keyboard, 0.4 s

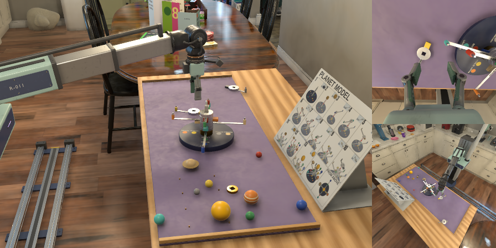R 25 709 1596, 0 100 -1, 20 0 -98, 62. Camera 819, -1 47 88, 100 2 0

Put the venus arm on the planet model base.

> a5 f30 w20 e5
